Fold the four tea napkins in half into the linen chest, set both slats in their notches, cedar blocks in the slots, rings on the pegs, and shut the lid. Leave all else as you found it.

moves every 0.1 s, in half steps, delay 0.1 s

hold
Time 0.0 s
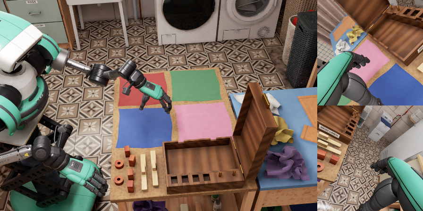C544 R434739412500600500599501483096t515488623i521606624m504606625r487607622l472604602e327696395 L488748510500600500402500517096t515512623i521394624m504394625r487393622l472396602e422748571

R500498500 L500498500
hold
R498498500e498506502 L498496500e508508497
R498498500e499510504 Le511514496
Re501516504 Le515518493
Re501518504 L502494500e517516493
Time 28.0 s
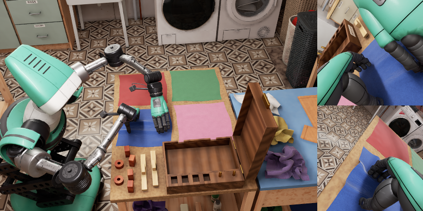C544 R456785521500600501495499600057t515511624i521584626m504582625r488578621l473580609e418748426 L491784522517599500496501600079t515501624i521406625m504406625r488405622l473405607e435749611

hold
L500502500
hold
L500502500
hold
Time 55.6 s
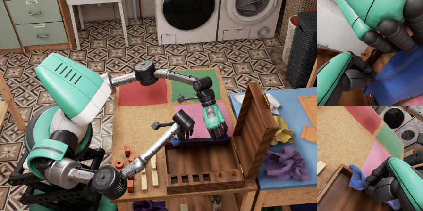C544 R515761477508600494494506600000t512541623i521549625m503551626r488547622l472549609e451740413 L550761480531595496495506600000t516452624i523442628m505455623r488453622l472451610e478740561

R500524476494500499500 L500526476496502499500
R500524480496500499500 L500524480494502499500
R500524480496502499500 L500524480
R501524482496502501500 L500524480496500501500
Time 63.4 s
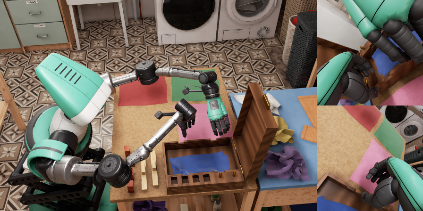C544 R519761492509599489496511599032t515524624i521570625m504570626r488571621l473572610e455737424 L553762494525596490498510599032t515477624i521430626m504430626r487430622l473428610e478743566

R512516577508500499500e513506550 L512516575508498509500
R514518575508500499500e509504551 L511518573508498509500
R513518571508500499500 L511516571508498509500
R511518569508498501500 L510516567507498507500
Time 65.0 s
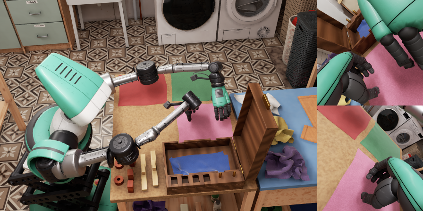C544 R526776526509600501496499600032t515524624i521570625m504570626r488571621l473572610e460744453 L559776526512599500496501600032t515477624i521430626m504430626r487430622l473428610e478747572

R500518500 L500518500
R500522502 L500522500
R500522502 L500522500e497504509
R500522502 L500520502
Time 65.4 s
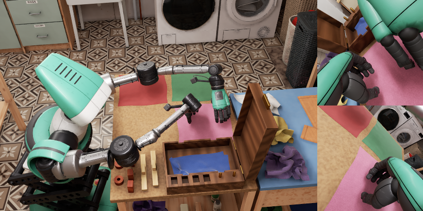C544 R526780526509600501496499600032t515524624i521570625m504570626r488571621l473572610e461746452 L559781526512599500496501600032t515477624i521430626m504430626r487430622l473428610e478749573

R500520500 L498518502
R500516500 L498518500
R502508500 L500508500
hold
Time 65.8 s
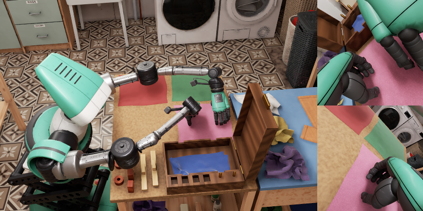C544 R526784526509600501496499600032t515524624i521570625m504570626r488571621l473572610e461747451 L559784527512599500496501600032t515477624i521430626m504430626r487430622l473428610e478750575

hold
hold
R498500500 L500502500
R498502500 L500504500
hold
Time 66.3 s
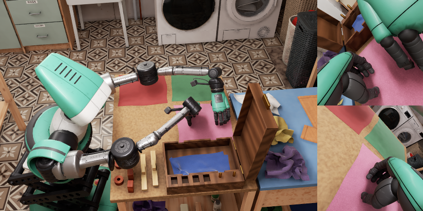C544 R526784526509600501496499600032t515524624i521570625m504570626r488571621l473572610e461748451 L559784527512599500496501600032t515477624i521430626m504430626r487430622l473428610e478751575

hold
R500500500 Li499500499
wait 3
R500500500
R500502500 L500502500
hold
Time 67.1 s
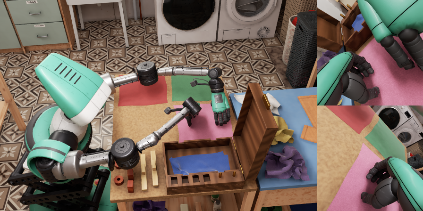C544 R526784526509600501496499600032t515524624i521570625m504570626r488571621l473572610e461748451 L559784527512599500496501600032t515477624i521430625m504430626r487430622l473428610e478751575

Li500500501
hold
Li501499501
hold
Li501499500
hold
R500500498
hold
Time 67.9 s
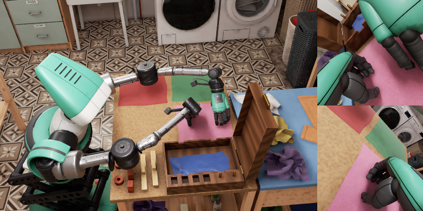C544 R526785526509600501496499600032t515524624i521570625m504570626r488571621l473572610e461748451 L559784527512599499496501600032t515477624i521430625m504430626r487430622l473428610e478751575

R500500500 Li500499500
hold
hold
R500500500
R500502500
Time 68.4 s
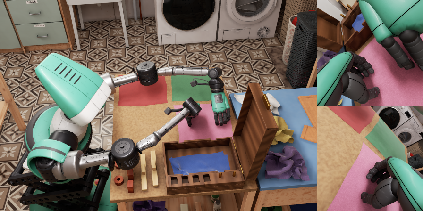C544 R526785526509600501496499600032t515524624i521570625m504570626r488571621l473572610e461748451 L559784527512599499496501600032t515477624i521430625m504430626r487430622l473428610e478751575

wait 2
R500504500
hold
Ri501500500 Li500499501
hold
Rt500499500 L500504500
hold
Rt500503500i500498500m500496500r500498500l500498500 Lt500497500i500503500m500504500r500504500l500502500
Rt500505500i500496500m500494499r500495500l500496500 L500504500t500495500i500506500m500506500r500506500l500504500
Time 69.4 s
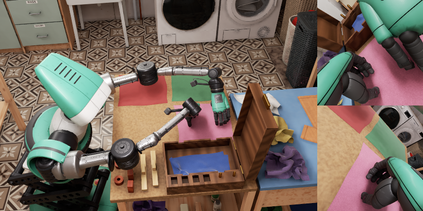C544 R526785526509600502496499600032t515523624i521570625m504570626r488571621l473572610e461748451 L559784527513599499496501600032t515477624i521430626m504430626r487430622l473428610e478751575

Rm500494500l500495500 Lt500495500i500507500m500506500r500506500l500504500
Rt500506500i500495500m500495500r500495500l500495500 L500504502t500495500i500508499m500506499r500506500l500505500
Rt500506500i500495500m500495500r500495500l500495500 Lt500496500i500509499m500506500r500506500l500505500
Rt501506500i500495500m500494500r500495500l500494500 Lt500496500i500509499m500505500r500506499l500505500
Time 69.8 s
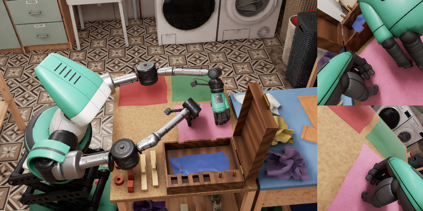C544 R526785526509600501496499600024t514526625i521566626m504563626r488565621l473566610e461748451 L559784526513599499496501600019t516471624i521434626m504438625r487438622l473433610e478751575

Rt501508499i500494500m500495500r500495500l500494500 Lt499496500i500508499m500505500r501506499l500506500
Rt500509499i500494500m500495500r500495500l500494500 Lt499496500i500509499m500506500r501506500l500506500
Rt500509499i500494500m500494500r500495500l500494500 Lt500496500i500508499m500505500l500506500
Rt500506500i500494500m500495500r500495500l500494500 Lt500495500i500503499m500506500r500505500l500506500
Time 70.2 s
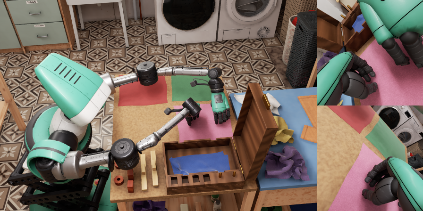C544 R526785526509600501496499600010t515533625i521560626m504556626r488558622l472559610e461748451 L559784526513599499496501600008t515466624i521439627m504445626r488445622l473441610e478751575

Rt500505500i500493500m500494500r500495500l500494500 Lt500495500m500506500r500505500l500506500
Rt500505500i500492499m500494500r500495500l500494499 Lt500495500m500506500r500505500l500506499
Rt500506500i500497499m500495500r500495500l500495499 Lt500495500r500504500l500506499
Rt500505500r500495500 Lt500495500
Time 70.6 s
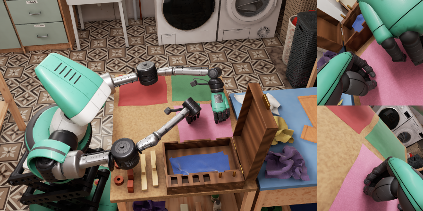C544 R526785526509600502496498600000t515540625i521555627m504548626r488551622l472550609e461748451 L559784526512599499496501600000t515460625i521440626m504452626r488452622l473449609e478751575

Rt500506500m500498499r500496500 Lt500494499
Rt500506499 Lt500494499
Rt500505498i500494498m500497498 Lt500497499i500504499m501503499
Rt501508496i499492497m500496498 Lt500494497i500506498m501504498
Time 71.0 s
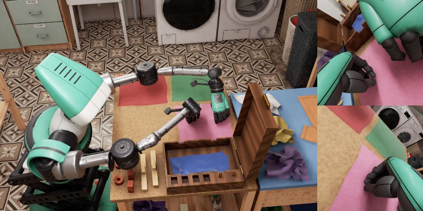C544 R526785526509600502496498600000t515543625i521556626m504549626r488547622l472549609e461748451 L559784526512599499496501600000t516456625i521440626m504452626r488453622l473451609e478751575

Rt501508496i499491497 Lt500492497i500507498
Rm501496498
hold
hold
hold
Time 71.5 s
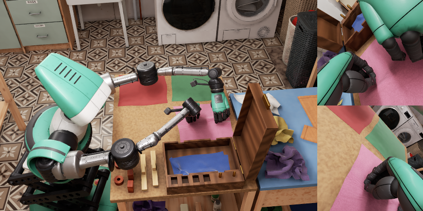C544 R526785526509600502496498600000t516544624i521554626m504547626r488547622l472549609e461748451 L559784526512599499496501600000t516453624i521443625m504453626r488453622l473451609e478751575

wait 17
R502498498t501515494i499489496m500495497 L500496502t500487494i499509497m500506497
R502490498t502525488i499484493m500492495 L500490502t502477488i499514494m501508495
R500484498t503530485i499482492m501491495 L500486500t503473485i499516493m501509494
R498482500t504528485 L498484498
